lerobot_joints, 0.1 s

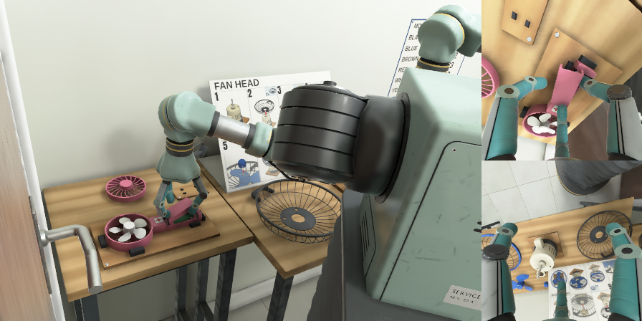R joints 101 12 -91 98 -115 109 140, 452 6 251, 0 0 -100, 0 100 0, 142, tips 0 -82 147, 71 41 147, -71 41 147. L joints 57 -6 83 115 70 131 130, 310 482 45, -3 2 -100, 19 -98 -3, 54, tips 0 37 147, 30 -17 146, -28 -16 141. Torso joints 391. Base. Camera -375 237 608, 85 13 -50, 21 -97 10
{"right_j1.pos": 100.9, "right_j2.pos": 12.5, "right_j3.pos": -91.0, "right_j4.pos": 97.7, "right_j5.pos": -114.5, "right_j6.pos": 109.3, "right_j7.pos": 140.1, "right_grip.pos": 100, "right_thumb_x.pos": 0.0, "right_thumb_y.pos": -81.8, "right_thumb_z.pos": 146.7, "right_index_x.pos": 70.7, "right_index_y.pos": 40.8, "right_index_z.pos": 146.7, "right_middle_x.pos": -70.7, "right_middle_y.pos": 40.8, "right_middle_z.pos": 146.7, "left_j1.pos": 57.3, "left_j2.pos": -5.9, "left_j3.pos": 83.1, "left_j4.pos": 114.8, "left_j5.pos": 70.1, "left_j6.pos": 130.9, "left_j7.pos": 130.4, "left_grip.pos": 38, "left_thumb_x.pos": 0.0, "left_thumb_y.pos": 37.4, "left_thumb_z.pos": 147.0, "left_index_x.pos": 30.4, "left_index_y.pos": -17.3, "left_index_z.pos": 146.2, "left_middle_x.pos": -28.2, "left_middle_y.pos": -15.5, "left_middle_z.pos": 141.2, "t1.pos": 391.3, "forward.pos": 0.0, "left.pos": 0.0, "turn_left.pos": 0.0}

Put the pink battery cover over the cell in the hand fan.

{"right_j1.pos": 100.9, "right_j2.pos": 12.2, "right_j3.pos": -91.1, "right_j4.pos": 97.2, "right_j5.pos": -114.4, "right_j6.pos": 109.4, "right_j7.pos": 139.8, "right_grip.pos": 100, "right_thumb_x.pos": 0.0, "right_thumb_y.pos": -81.8, "right_thumb_z.pos": 146.7, "right_index_x.pos": 70.7, "right_index_y.pos": 40.8, "right_index_z.pos": 146.8, "right_middle_x.pos": -70.7, "right_middle_y.pos": 40.8, "right_middle_z.pos": 146.8, "left_j1.pos": 56.1, "left_j2.pos": -5.9, "left_j3.pos": 84.3, "left_j4.pos": 114.0, "left_j5.pos": 72.6, "left_j6.pos": 131.6, "left_j7.pos": 129.9, "left_grip.pos": 38, "left_thumb_x.pos": 0.0, "left_thumb_y.pos": 34.9, "left_thumb_z.pos": 146.7, "left_index_x.pos": 30.2, "left_index_y.pos": -17.0, "left_index_z.pos": 146.2, "left_middle_x.pos": -28.8, "left_middle_y.pos": -16.7, "left_middle_z.pos": 146.2, "t1.pos": 390.6, "forward.pos": 0.0, "left.pos": -0.1, "turn_left.pos": 0.0}
